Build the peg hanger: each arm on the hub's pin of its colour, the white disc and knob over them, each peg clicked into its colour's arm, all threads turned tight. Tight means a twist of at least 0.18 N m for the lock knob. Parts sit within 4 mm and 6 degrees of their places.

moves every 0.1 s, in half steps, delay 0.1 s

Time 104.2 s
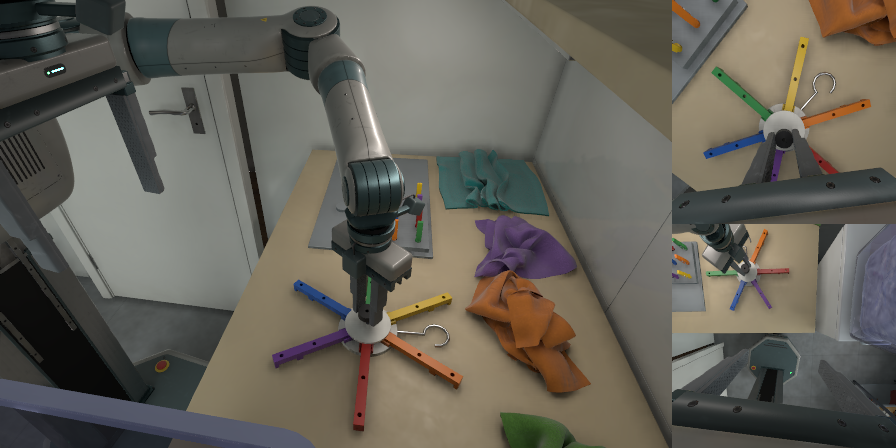C538 R436560332500600500468500405128e408484252 L510635358500600500567500426030e486538435

hold
L498498502
L499498504
L499498504500498500500
hold
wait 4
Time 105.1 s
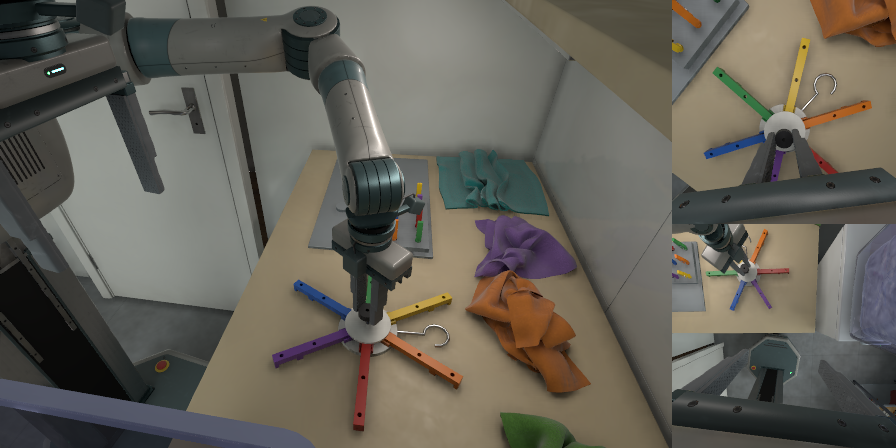C538 R436560332500600500468500405128e408484252 L510635359500600500568500427030e486538435

hold
L498500500
L500504500
L502510500500500498500
L502512500
L500514500
L498512500
L498512500
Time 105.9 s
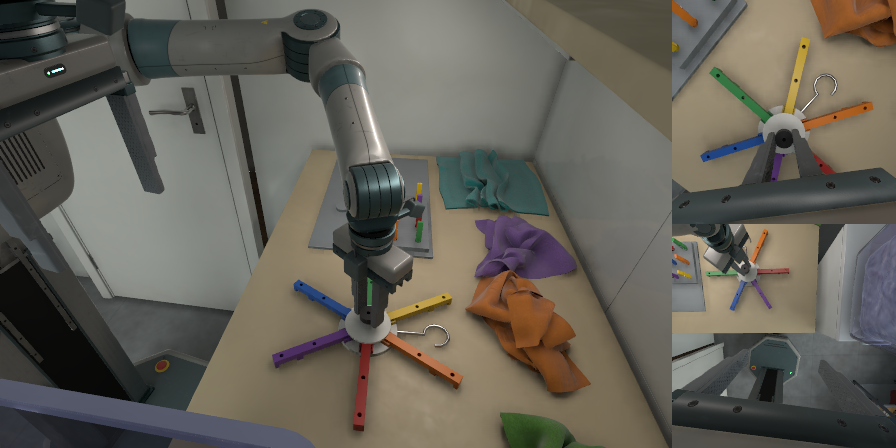C538 R436560332500600500468500405128e408484252 L510637359500600500568500427030e486539435

L498512500
L498512500
hold
hold
hold
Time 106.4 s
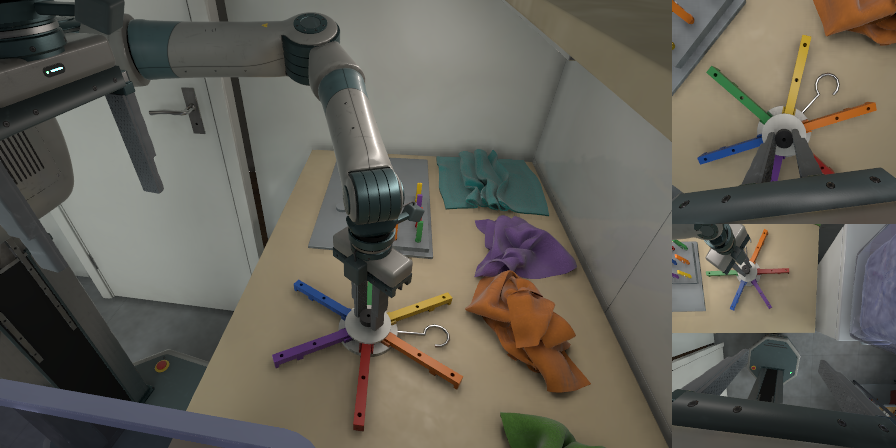C538 R436560332500600500468500405128e408484252 L510639359501600500568500427030e486541434

L498512500500548500500e501508492
L498514500500596500500e501510492
L498514500500634500500e499514496
L496516501500648500500e500514498
L496516501500654500500e500514498
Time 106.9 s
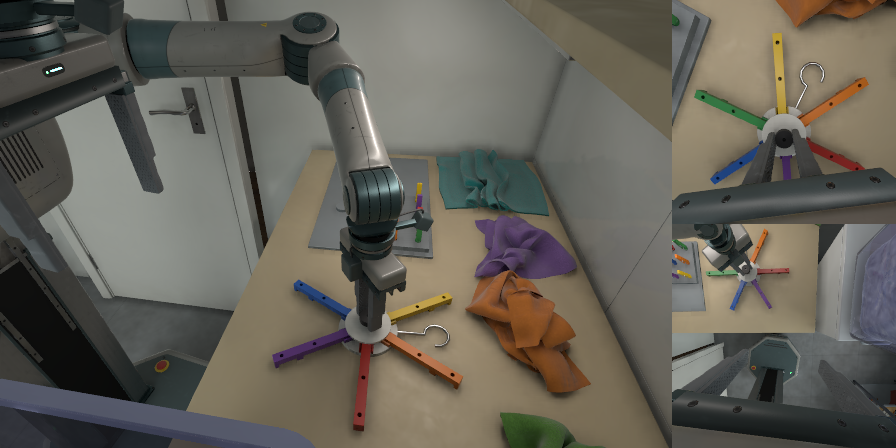C538 R436560332500600500468500405128e408484252 L510639359501600500536500407030e486541434

L496516503502656500500e500514498
L496516503502656500500e500516498
L496514503502656500500e501512492
L496514503502656500500e501512492
L496514503502656500500e501512492
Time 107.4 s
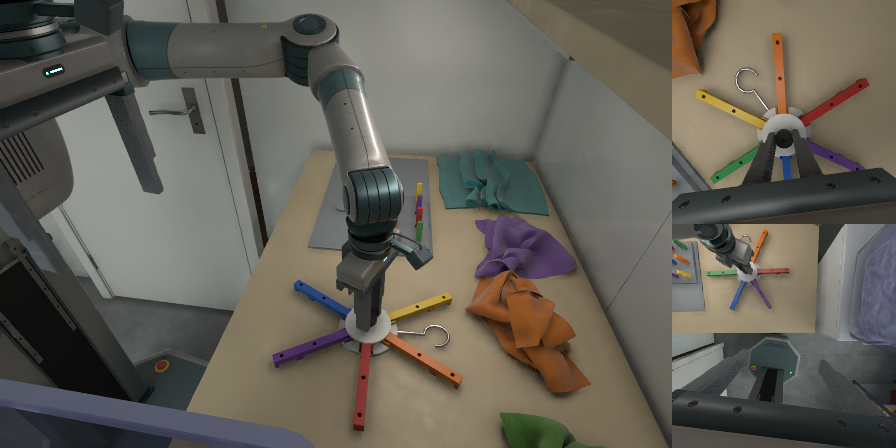C538 R436560332500600500468500405128e408484252 L510639358501600500436500423030e486541435

L496514503502656500500e501514492
L496514503502656500500e501514492
L498514502502656500500e499510496
L498514502502656500500e499510496
L498514502502656500500e499510496
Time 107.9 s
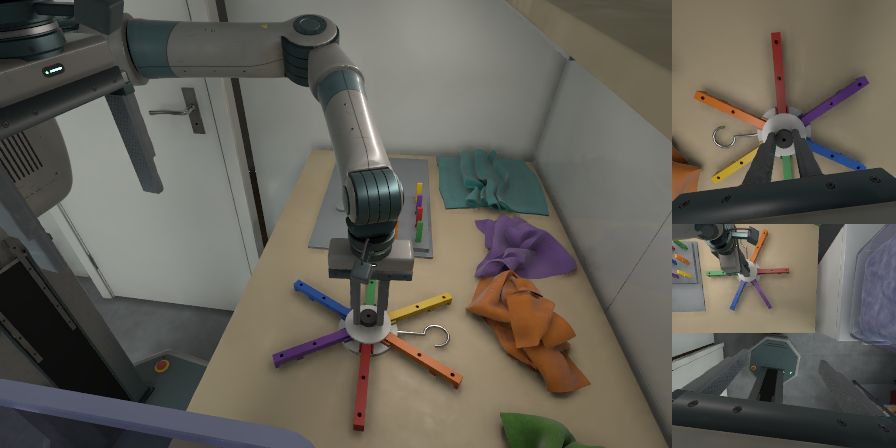C538 R436560332500600500468500405128e409483252 L510639358501600500402501518030e486541434

L498514502502656500500e499510496
L498514502500656500500e500512498
L498514502500656500500e500512498
L498514502500656500500e500516500
L498514502500656500500e500512498
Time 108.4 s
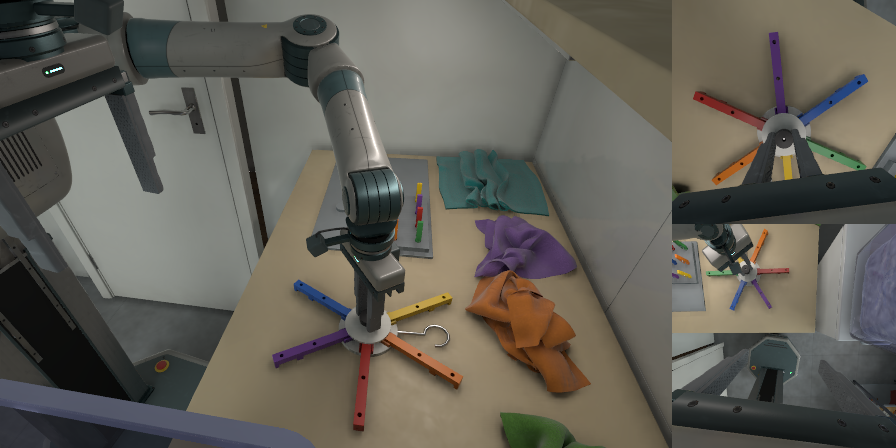C538 R436560332500600500468500405128e409483252 L510639358500600500468500595030e485542434

L498514502500650500500e500512498
L498514502500610500500
L498514502500564500500
L498508502
L498502502500502500512
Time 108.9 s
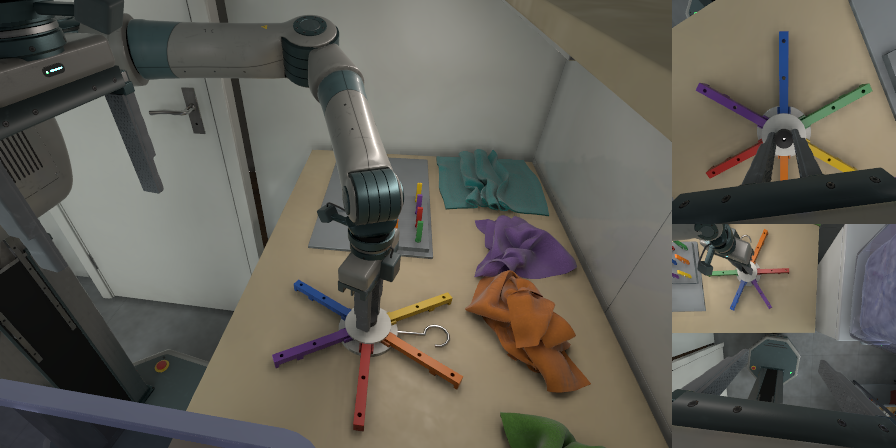C538 R436560332500600500468500405128e408484252 L510639359500600500553500585030e486542435

L498500502500456500500
L498500500500408500500
L498494500500372500500e500498498
L496494501500354500500
L496496501500348500500e501496492
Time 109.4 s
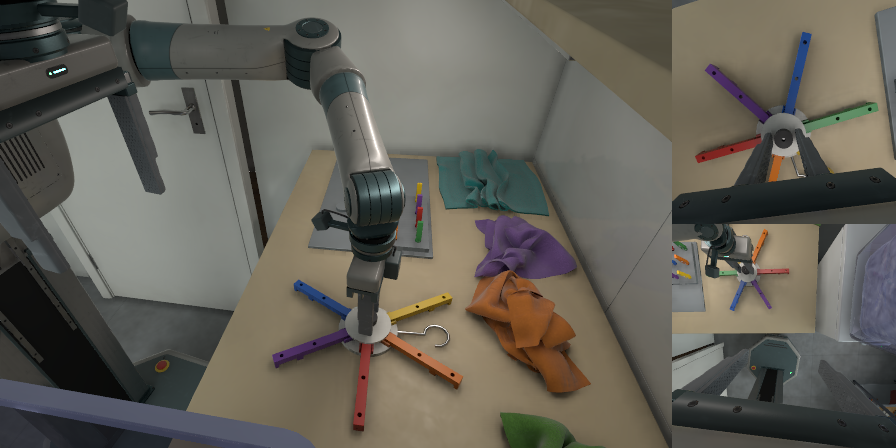C538 R436560332500600500468500405128e408483252 L510639359500600500519500598042e486542435

L498498500500346500500
L500500500500346500500
L498500500500346500500e501498492
L498498500500346500500
L498496500500346500500
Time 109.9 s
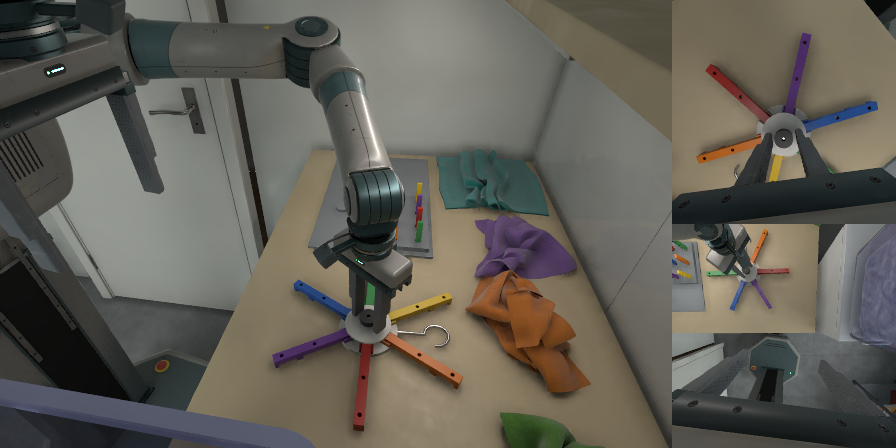C538 R436560332500600500468500405128e409483252 L510639359500600500424500565042e485542435

L498498498500346500500e501500492
L498498500500346500500
L498498500500346500500
L498498500500346500500e501498492
L498498500500344500500
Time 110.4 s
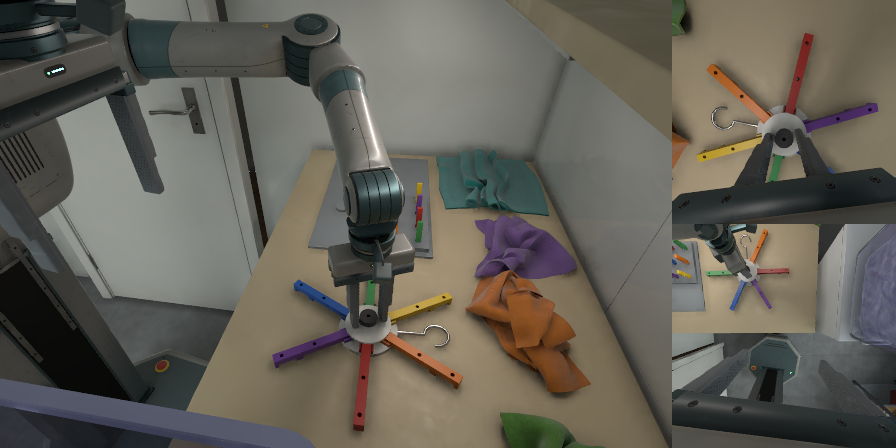C538 R436560332500600500468500405128e408483252 L510639359500600500406500466042e486541435

L498498500500344500500
L498498500500344500500e500502498
L498500500500346500500
L498498500500346500500e501498492
L496498501500346500500
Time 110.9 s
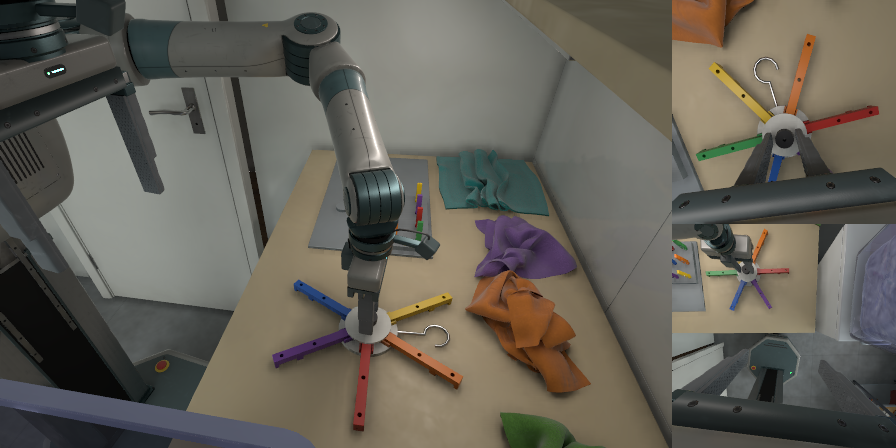C538 R436561332500600500468500405128e408484252 L510639359500600500485500401042e486541434

L496496501498354498500
L496498501498392498500
L498498500
L498498500500474500500
hold
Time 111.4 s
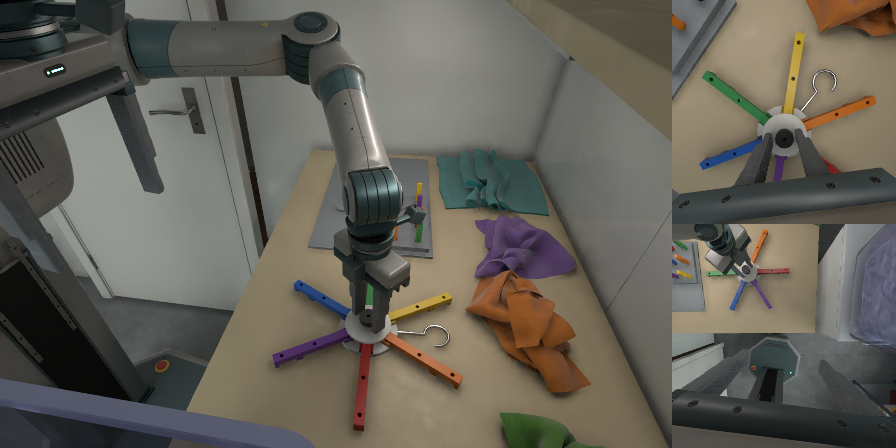C538 R436560332500600500468500405128e408483252 L510639359501600500565499424042e486540435

hold
hold
L498498500500500500460
L498498500500500500460
L498500500500500500469
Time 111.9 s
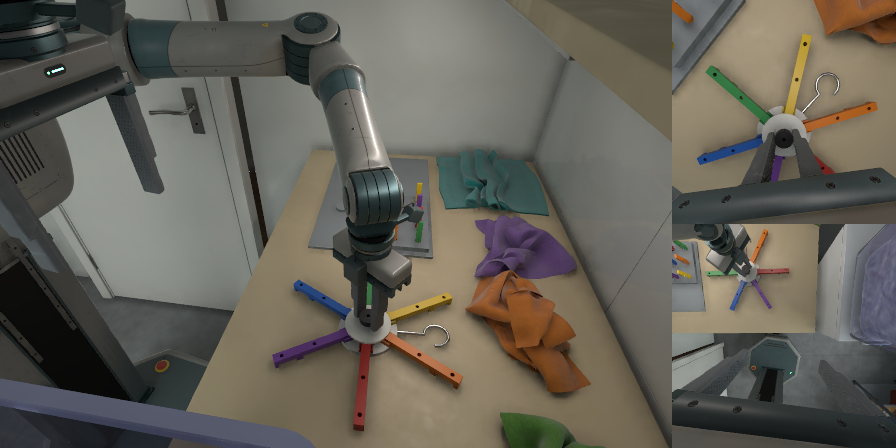C538 R436560332500600500468500405128e408484252 L510639359500600500568500427031e486540434

hold
L498500500500508500500
L498506500500548500500e501504492
L498512500500594500500
L498512500500630500500e501512492
L498512500500646500500e501510492
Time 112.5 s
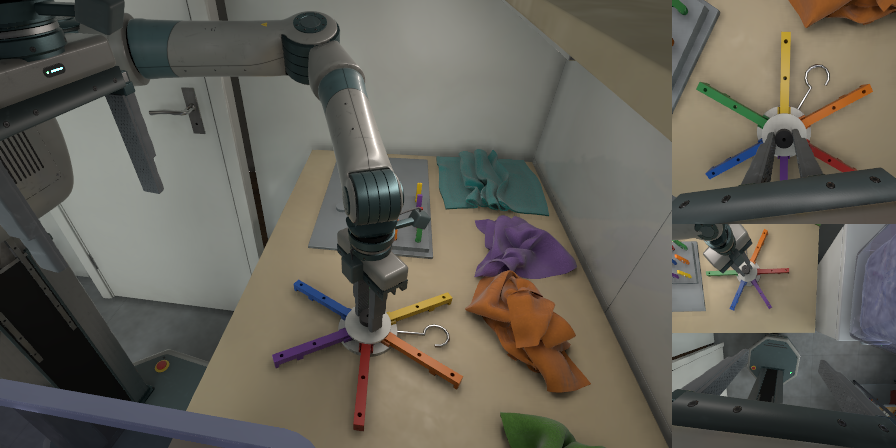C538 R436560332500600500468500405128e408484252 L510639359501600500544500410031e486540434

L498514500500652500500e501510492
L498514500502654500500
L498514500502656500500
L498514502502656500500e499512496
L498514502500656500500e500510498
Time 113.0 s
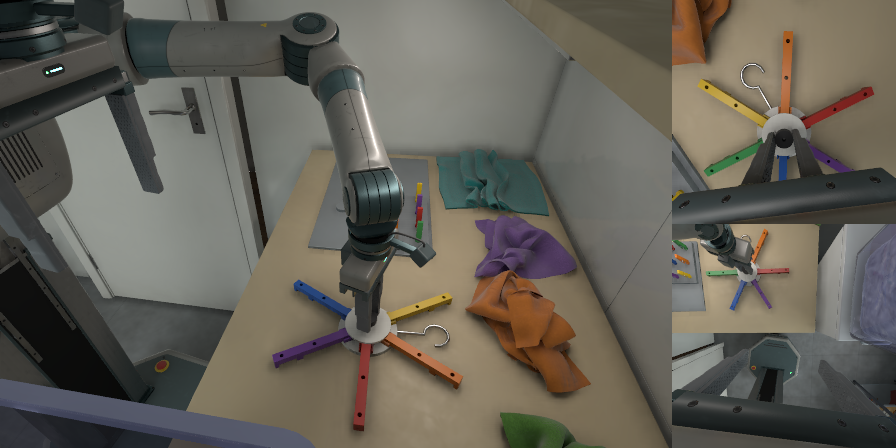C538 R436560332500600500468500405128e409484252 L510639359500600500445500416031e486541434

L498514502500656500500
L498514502502656500500
L498512502502656500500e499512496
L498512502500656500500e500510498
L498512502500656500500e500510498
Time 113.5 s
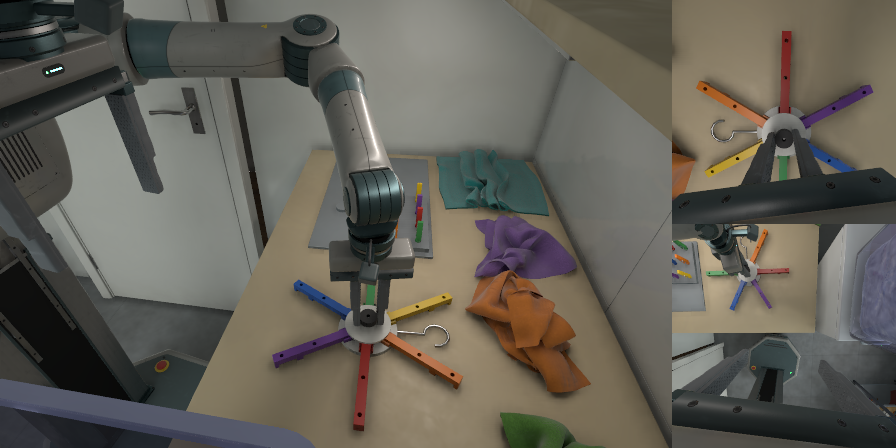C538 R436560332500600500468500405128e409483252 L510639359500600500400500507031e486541434

L498512502500656498500e501512494
L498512502500656498500e501512494
L498514502500656498500e501512494
L500512502500656498500e501512494
L500512502500656498500e501512494
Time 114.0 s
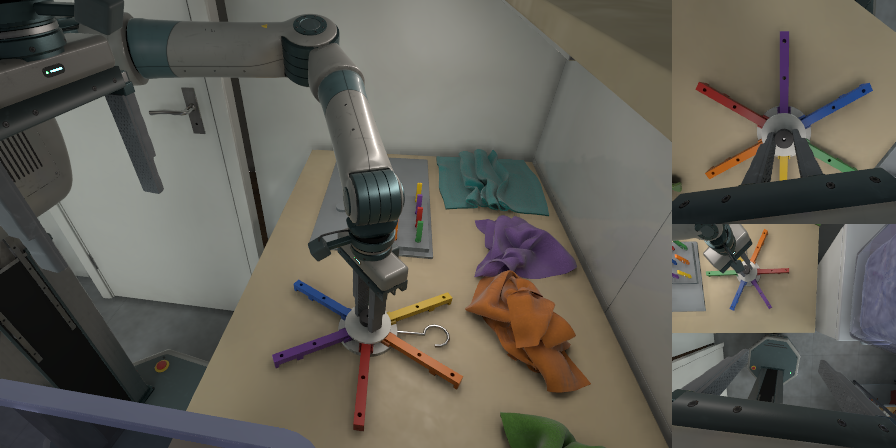C538 R436560332500600500468500405128e409483252 L510639359500600500458500591031e486541434

L500512502500656500500e500514498
L500512502500648498500e501512494
L500512500500610498500
hold
L500506500
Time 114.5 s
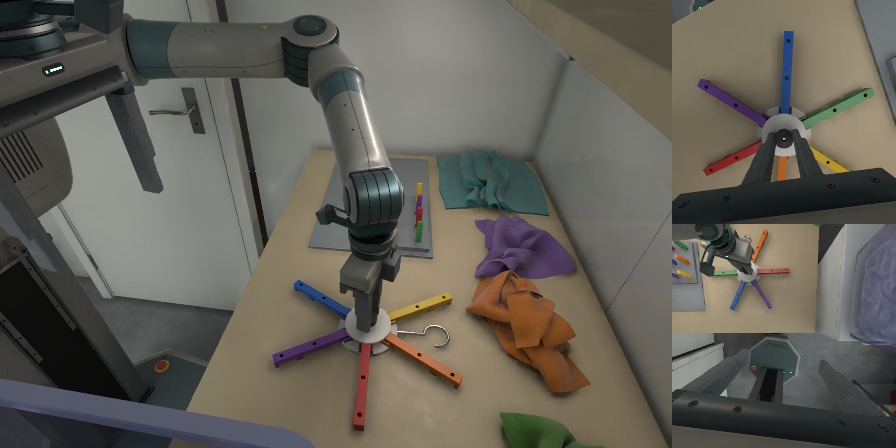C538 R436560332500600500468500405128e408484252 L510639359500600500549500587031e486542434

L498500500500502500511
L498498500500456500500
L498492500500410500500
L498490502500372498500e500498500
L496494503500354498500e501496494
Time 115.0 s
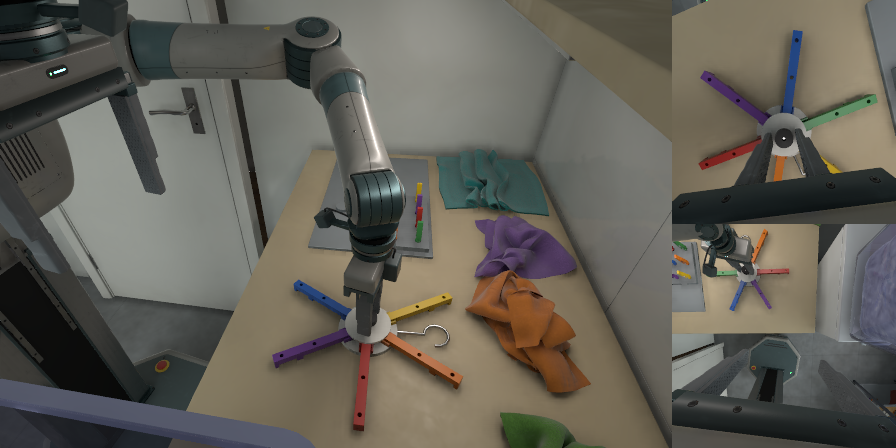C538 R436560332500600500468500405128e408483252 L510639358500600500519500598042e486542435

L498496500500348500500
L498498500500346500500
L498498500500346500500e501498492
L498500500500346500500
L498498500500346500500
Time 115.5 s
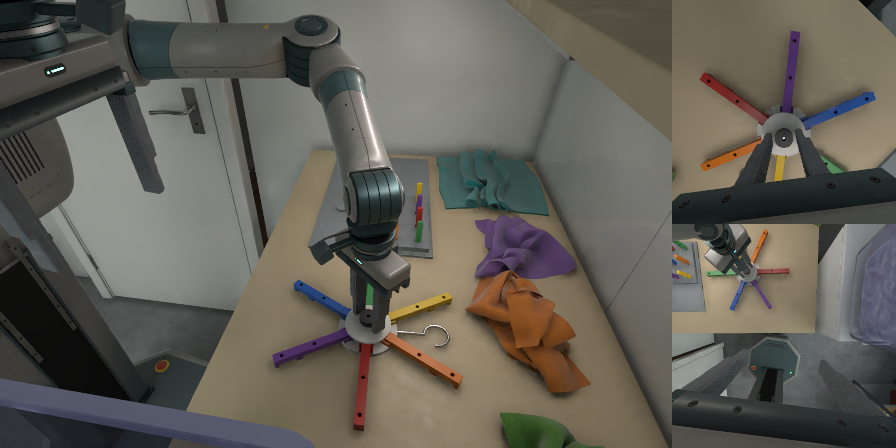C538 R436560332500600500468500405128e408484252 L510639359500600500432500573042e486541435

L498498500500346500500e501502492
L498498500500346500500
L498498500500346500500e501496492
L498498500500344500500
L498498500500344498500
